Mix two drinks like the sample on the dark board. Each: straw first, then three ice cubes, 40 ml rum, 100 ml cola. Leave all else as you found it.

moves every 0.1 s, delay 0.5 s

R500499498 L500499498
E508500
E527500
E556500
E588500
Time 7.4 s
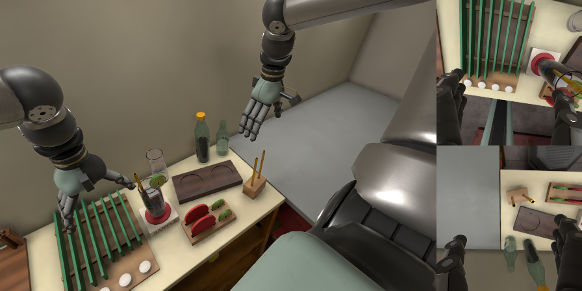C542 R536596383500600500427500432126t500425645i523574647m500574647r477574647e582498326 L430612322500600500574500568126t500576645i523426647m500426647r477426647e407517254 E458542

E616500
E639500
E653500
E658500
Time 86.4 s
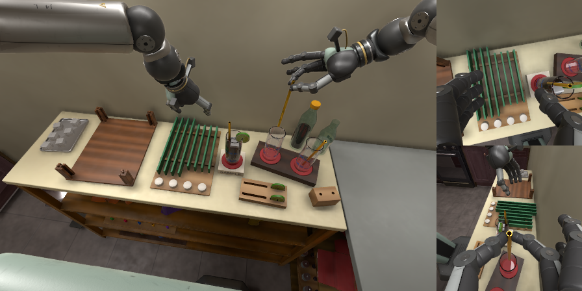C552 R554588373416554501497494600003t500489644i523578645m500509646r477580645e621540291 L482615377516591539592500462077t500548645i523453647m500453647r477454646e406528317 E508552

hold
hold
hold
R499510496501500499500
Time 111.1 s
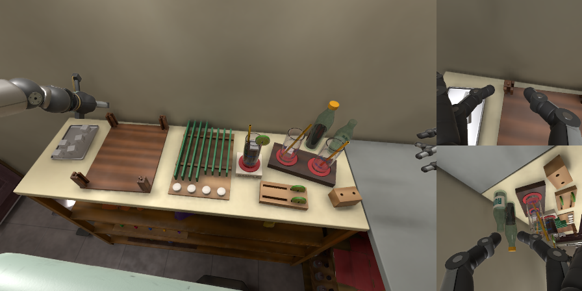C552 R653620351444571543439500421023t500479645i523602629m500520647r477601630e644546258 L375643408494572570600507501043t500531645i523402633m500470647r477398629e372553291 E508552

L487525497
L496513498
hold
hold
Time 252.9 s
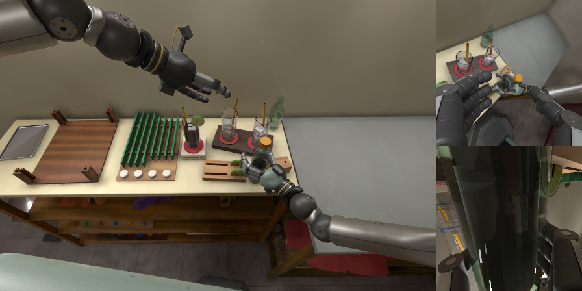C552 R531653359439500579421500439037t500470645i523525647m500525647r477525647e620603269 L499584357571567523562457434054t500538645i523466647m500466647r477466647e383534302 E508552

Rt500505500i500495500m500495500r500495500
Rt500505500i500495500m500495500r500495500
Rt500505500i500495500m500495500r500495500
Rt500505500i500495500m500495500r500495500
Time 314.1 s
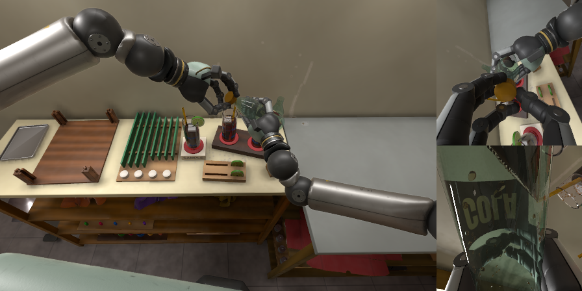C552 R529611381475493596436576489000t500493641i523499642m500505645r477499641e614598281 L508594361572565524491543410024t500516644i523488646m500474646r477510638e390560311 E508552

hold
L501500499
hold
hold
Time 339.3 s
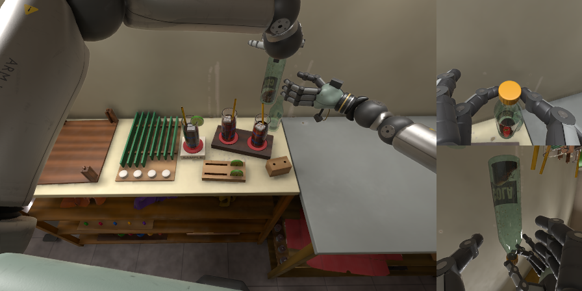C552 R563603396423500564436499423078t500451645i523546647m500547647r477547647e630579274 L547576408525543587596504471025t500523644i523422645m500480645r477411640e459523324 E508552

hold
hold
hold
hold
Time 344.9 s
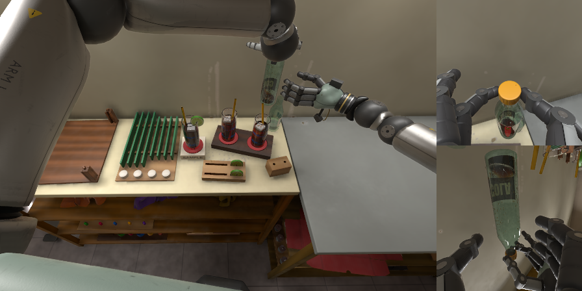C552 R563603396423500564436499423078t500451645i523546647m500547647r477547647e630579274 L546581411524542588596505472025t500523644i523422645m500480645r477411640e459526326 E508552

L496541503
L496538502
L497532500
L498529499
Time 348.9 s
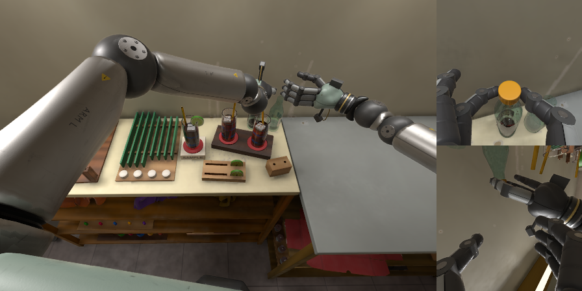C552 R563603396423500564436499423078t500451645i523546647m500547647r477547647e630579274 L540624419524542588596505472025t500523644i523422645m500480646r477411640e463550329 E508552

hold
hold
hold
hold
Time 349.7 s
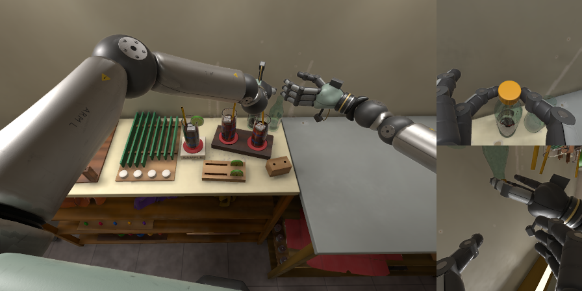C552 R563603396423500564436499423078t500451645i523546647m500547647r477547647e630579274 L540624419524542588596505472025t500523644i523422645m500480646r477411640e463550329 E508552

hold
hold
hold
hold
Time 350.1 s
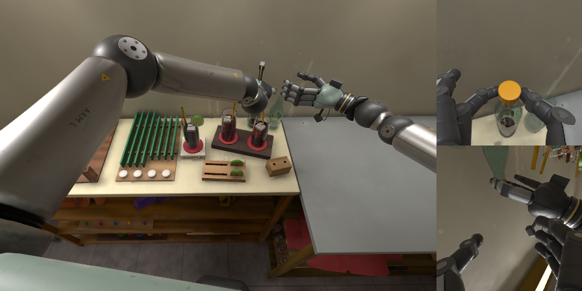C552 R563603396423500564436499423078t500451645i523546647m500547647r477547647e630579274 L540624419524542588596505472025t500523644i523422645m500480646r477411640e463550329 E508552

hold
hold
hold
hold
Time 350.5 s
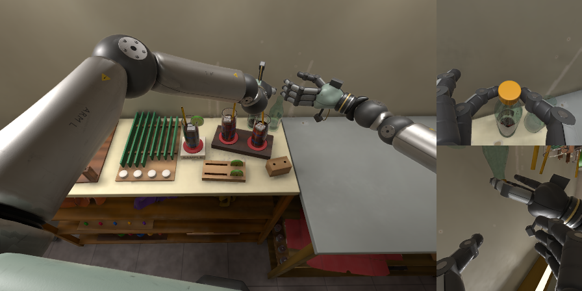C552 R563603396423500564436499423078t500451645i523546647m500547647r477547647e630579274 L540624419524542588596505472025t500523644i523422645m500480646r477411640e463550329 E508552

hold
hold
hold
hold
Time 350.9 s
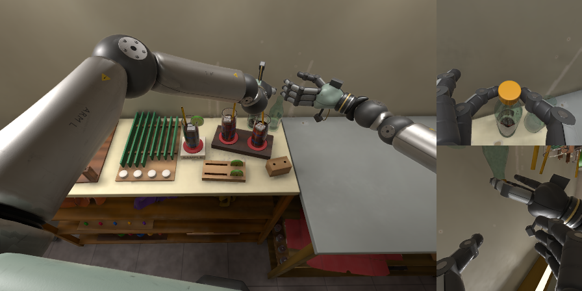C552 R563603396423500564436499423078t500451645i523546647m500547647r477547647e630579274 L540624419524542588596505472025t500523644i523422645m500480646r477411640e463550329 E508552

hold
hold
hold
hold
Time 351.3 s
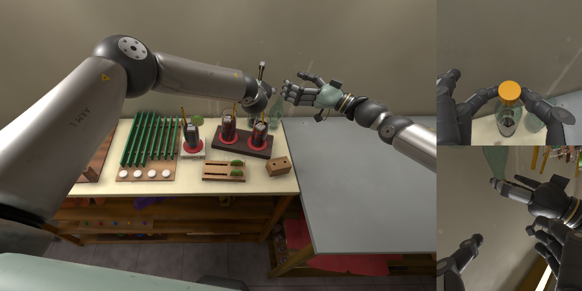C552 R563603396423500564436499423078t500451645i523546647m500547647r477547647e630579274 L540624419524542588596505472025t500523644i523422645m500480646r477411640e463550329 E508552

hold
hold
hold
hold
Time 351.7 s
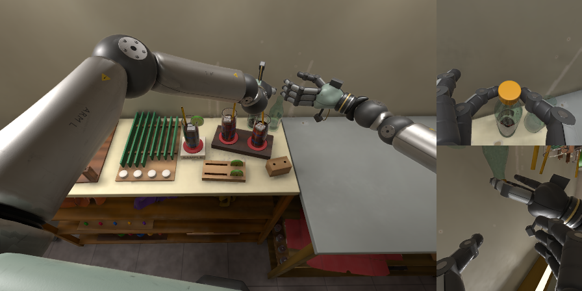C552 R563603396423500564436499423078t500451645i523546647m500547647r477547647e630579274 L540624419524542588596505472025t500523644i523422645m500480646r477411640e463550329 E508552

hold
hold
hold
hold
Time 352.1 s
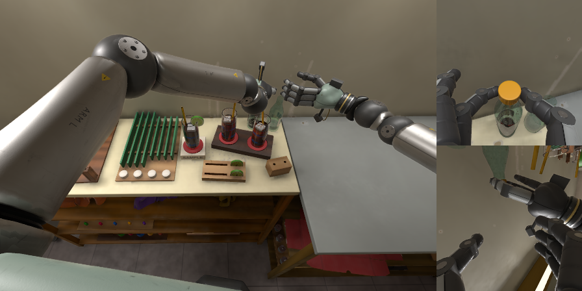C552 R563603396423500564436499423078t500451645i523546647m500547647r477547647e630579274 L540624419524542588596505472025t500523644i523422645m500480646r477411640e463550329 E508552

hold
hold
hold
hold
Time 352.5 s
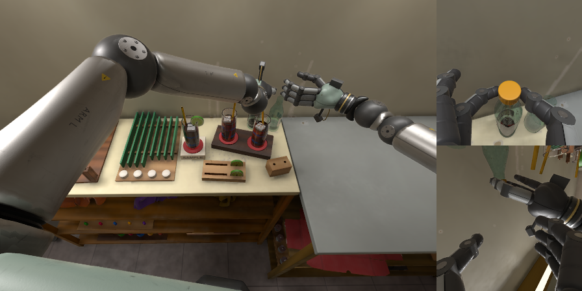C552 R563603396423500564436499423078t500451645i523546647m500547647r477547647e630579274 L540624419524542588596505472025t500523644i523422645m500480646r477411640e463550329 E508552

hold
hold
hold
hold
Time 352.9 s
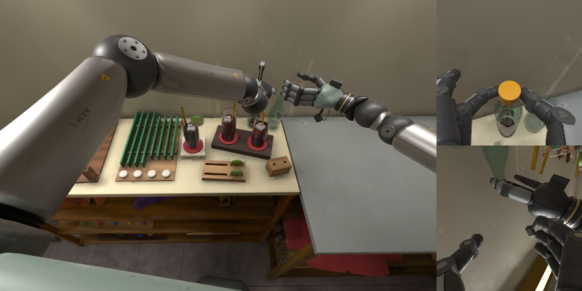C552 R563603396423500564436499423078t500451645i523546647m500547647r477547647e630579274 L540624419524542588596505472025t500523644i523422645m500480646r477411640e463550329 E508552

hold
hold
hold
hold
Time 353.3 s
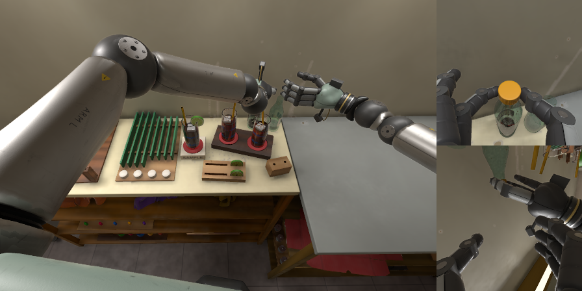C552 R563603396423500564436499423078t500451645i523546647m500547647r477547647e630579274 L540624419524542588596505472025t500523644i523422645m500480646r477411640e463550329 E508552

hold
hold
hold
hold
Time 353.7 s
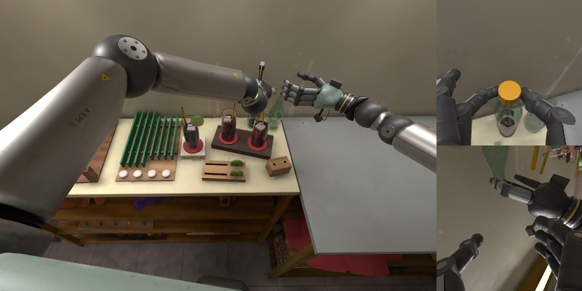C552 R563603396423500564436499423078t500451645i523546647m500547647r477547647e630579274 L540624419524542588596505472025t500523644i523422645m500480646r477411640e463550329 E508552

hold
hold
hold
hold
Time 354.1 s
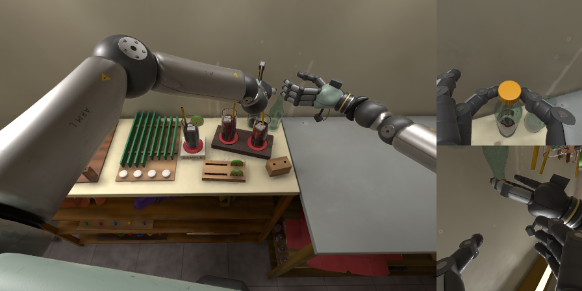C552 R563603396423500564436499423078t500451645i523546647m500547647r477547647e630579274 L540624419524542588596505472025t500523644i523422645m500480646r477411640e463550329 E508552

hold
hold
hold
hold
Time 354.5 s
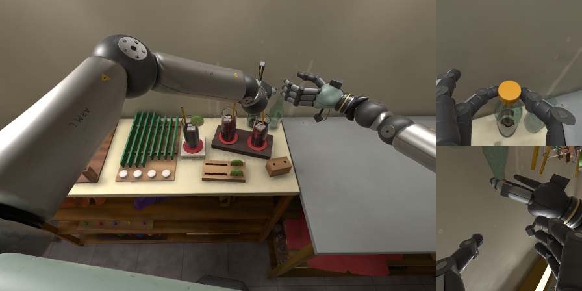C552 R563603396423500564436499423078t500451645i523546647m500547647r477547647e630579274 L540624419524542588596505472025t500523644i523422645m500480646r477411640e463550329 E508552

hold
hold
hold
hold
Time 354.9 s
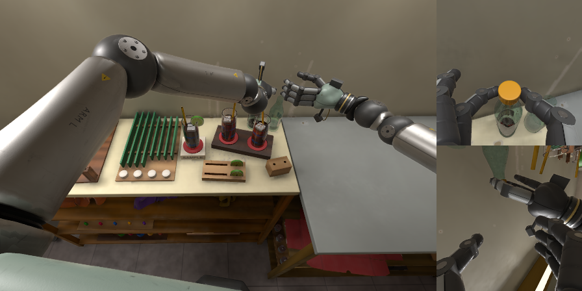C552 R563603396423500564436499423078t500451645i523546647m500547647r477547647e630579274 L540624419524542588596505472025t500523644i523422645m500480646r477411640e463550329 E508552

hold
hold
hold
hold
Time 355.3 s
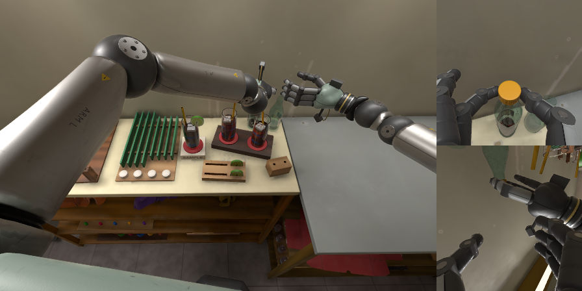C552 R563603396423500564436499423078t500451645i523546647m500547647r477547647e630579274 L540624419524542588596505472025t500523644i523422645m500480646r477411640e463550329 E508552

hold
hold
hold
hold
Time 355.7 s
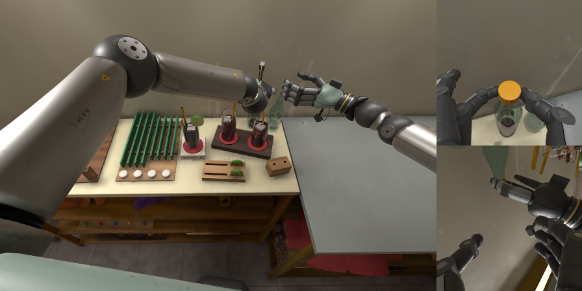C552 R563603396423500564436499423078t500451645i523546647m500547647r477547647e630579274 L540624419524542588596505472025t500523644i523422645m500480646r477411640e463550329 E508552

Ri500502500r500501500
Rt500495501i500509500m500506501r500512500
Rt500486503i500531497m500515502r500530497
Rt500478501i500542492m500523501r500541492
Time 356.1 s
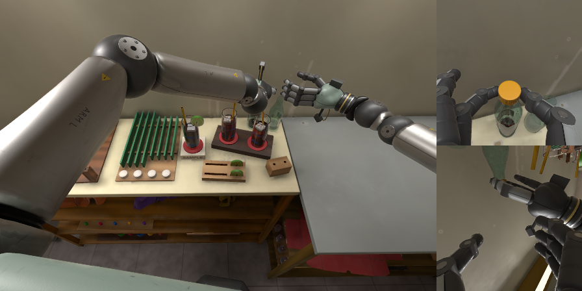C552 R563603396423500564436499423078t500451645i523546647m500547647r477547647e630579274 L540624419524542588596505472025t500523644i523422645m500480646r477411640e463550329 E508552

Rt500478499i500539488m500522499r500537488
Rt500485498i500525488r500524489
Rt500491498i500513491r500513491
Rt500496499i500510492r500510492
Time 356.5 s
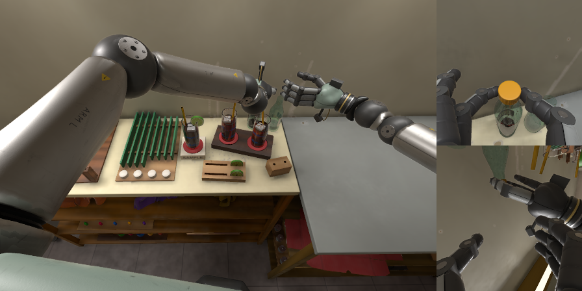C552 R563603396423500564436499423088t500447646i523556647m500552648r477558647e630579274 L540624419524542588596505472025t500523644i523422645m500480646r477411640e463550329 E508552

Ri500507494r500508494
Ri500505496
Rt500503500m500497500 Lt500484494m500523491
Rt500507500m500494500 Lt500498500m500503500
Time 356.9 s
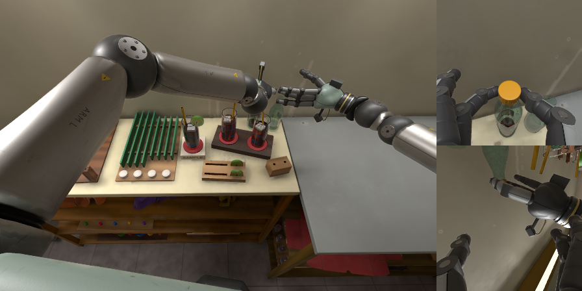C552 R563603396423500564436499423126t500427646i523594636m500573647r477593636e630579274 L540624419524542588596505472025t500523644i523422645m500480646r477411640e463550329 E508552

Rt500510500m500491500 Lt500501500m500499500
Rt500511500m500490500
Rt500510499m500489499 Lt500501499
Rt500508499m500490499 Lm500500499
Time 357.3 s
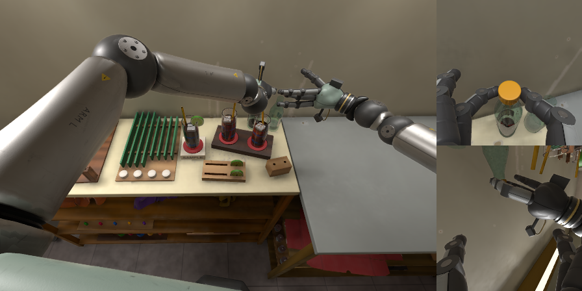C552 R563603396423500564436499423126t500424645i523602629m500574647r477603629e630579274 L540624419524542588596505472025t500523644i523422645m500480646r477411640e463550329 E508552

Rt500506500m500490500 Lt500504500i500498499m500496500r500499499
Rt500506500m500490500 Lt500510500i500488494m500490500r500493495
Rt500506500m500489500 Lt500511501i500486492m500489501r500492494
Rt500508500m500488500 Lt500507501i500483490m500492501r500491493
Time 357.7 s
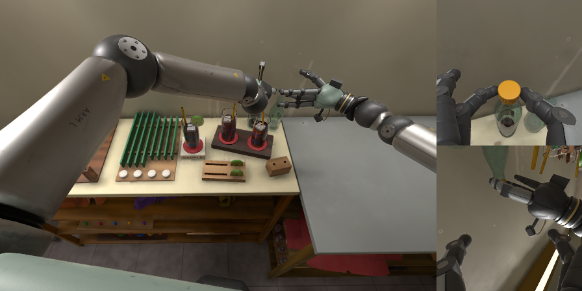C552 R563603396423500564436499423110t500435645i523603629m500563647r477603629e630579274 L540624419524542588596505472029t500525644i523422645m500477646r477411640e463550329 E508552

Rt500508500m500488500 Li500485490
Rt500509500m500488500 Li500489492m500499500r500493494
Rt500508500m500488500 Li500493495r500493494
Rt500509500m500488500 Lr500493494
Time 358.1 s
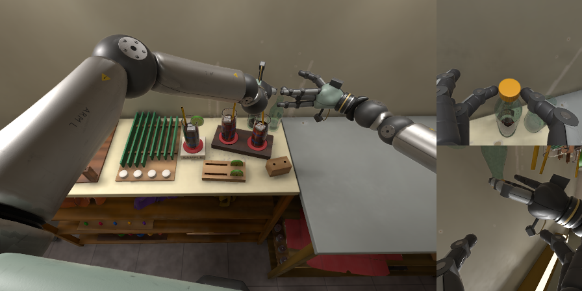C552 R563603396423500564436499423091t500442645i523603629m500551647r477603629e630579274 L540624419524542588596505472039t500529644i523417642m500472646r477408638e463550329 E508552

Rt500509500m500488500 Li500497497r500496496
Rt500509500m500488500 Li500498498r500498498
Rt500509500m500493500
Rt500510500m500495500
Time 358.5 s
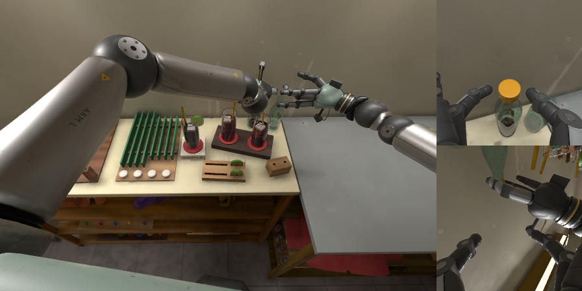C552 R563603396423500564436499423069t500450645i523603629m500537647r477603629e630579274 L540624419524542588596505472050t500535645i523400631m500467647r477402634e463550329 E508552

Rt500511500m500496500
Rt500512500
Rt500513500
Rt500504499m500494498
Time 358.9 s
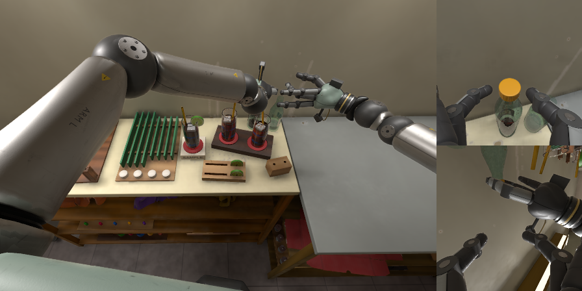C552 R563603396423500564436499423047t500460645i523603629m500524647r477603629e630579274 L540624419524542588596505472050t500535645i523398629m500467647r477398629e463550329 E508552

Rt500512496i500496504m500481493r500497502
Rt500503499i500500501m500501500r500500499
R495502496496500501500t500503499m500500501r500500499 L499493499
R488509489487499504500t500500501m500510503r500502498e502495499 L499481499
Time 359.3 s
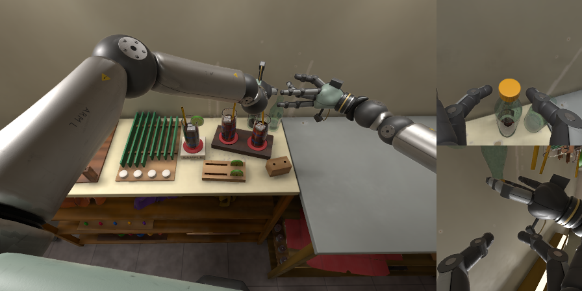C552 R563603396423500564436499423031t500471645i523603629m500519647r477603629e630579274 L540624419524542588596505472050t500535645i523398629m500467647r477397629e463550329 E508552

R481515480477499507500t500500501i500501499r500501500 L497472498499500500500
R474519473468500510500 L494469496496500501500
R469520469461502512500i500502498 L485470493493501502500
R469518470457504512500r500499500 L471473488489501503500
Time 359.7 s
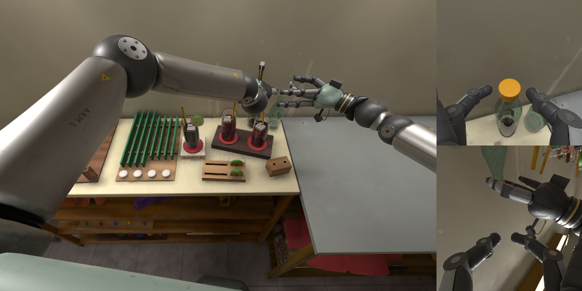C552 R563603396423501564436498423014t500479644i523601630m500511644r477601630e631579274 L540624419524542588596505472050t500535645i523398629m500467647r477397629e463550329 E508552

R469516471456506511500 L457477482486501504500
R470515472457509510500e498492508 L446481477484502504500
R471515472456512509500e495493512 L438485473484502505500
R473514474457514507500r500502498 L436489472485502505500
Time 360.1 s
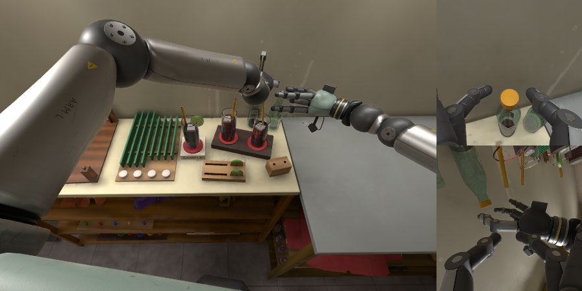C552 R554610387422516561438462431022t500479644i523601631m500518646r477603629e633577271 L539613418524545586596505471050t500535645i523398629m500467647r477397629e457541329 E508552

R474515475458516506500 L437490472485502504500e450480485
R475517476459519505500r500502498 L437492472486502504500
R476519477459521504500r500505496 L437493472486501504500
R477521479460523502500 L437494472487501504500
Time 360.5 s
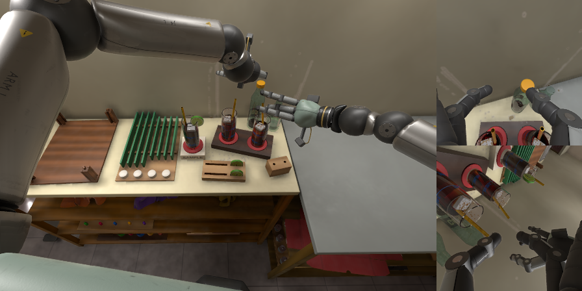C552 R542619375424540551443421478022t500479645i523601631m500518646r477599633e633575272 L520605410523563574595503468050t500535645i523398629m500467647r477397629e436528327 E508552

R478524480462525500500e474502529 L438493473488502504500
R480529481464527498500e472503528 L440493474489502504500
R483537484465528496500r500502498 L446492476490501503500
R487545487468528495500 L458493481492500502500
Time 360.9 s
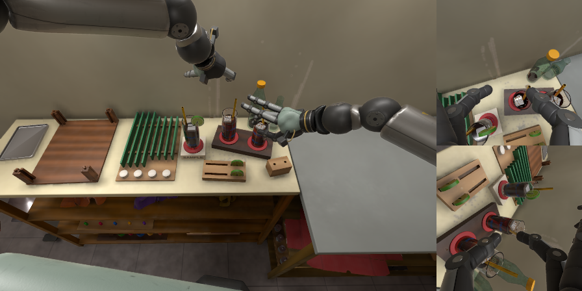C552 R532627364431563537453423543022t500479645i523601631m500518646r477597634e628575280 L494601397520578559594502465050t500535645i523398629m500467647r477397629e414521319 E508552

R492545491474524495500 L474496488495500502500
R497537495484515496500r500502498 L489498494
R500524498494507498500r500503497
R502511499
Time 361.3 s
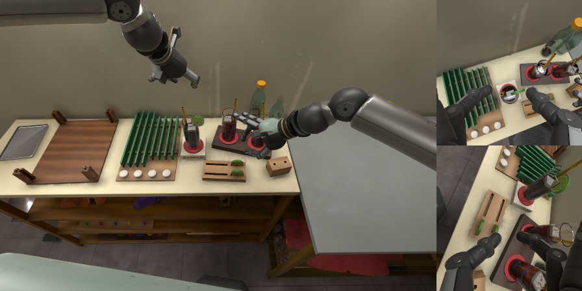C552 R524639356443580521479462590022t500479645i523601631m500518646r477601630e617578291 L468598385517588545593500463050t500535645i523397629m500467647r477397629e396519308 E508552

R501502498500501500500
hold
hold
hold
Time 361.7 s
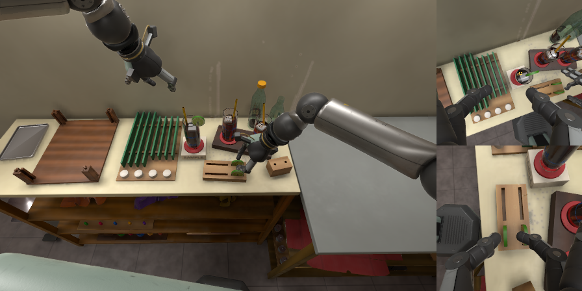C552 R521657353453588508506494600022t500479645i523601631m500518646r477600631e607584296 L459597381516590540593500463050t500535645i523397629m500467647r477397629e392520304 E508552

hold
R502499500 L503499499
R502499500
hold
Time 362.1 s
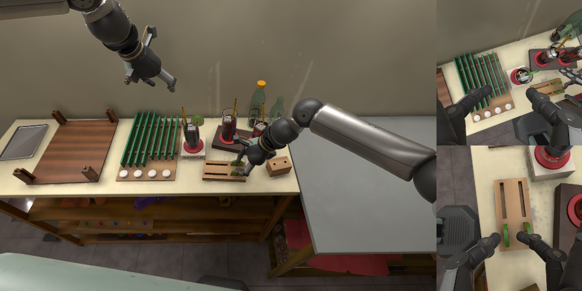C552 R521659353454588509508494600022t500479645i523601631m500518646r477601631e607585296 L459597381516590539593500463050t500535645i523397629m500467647r477397629e392519304 E508552

hold
hold
hold
R500508496
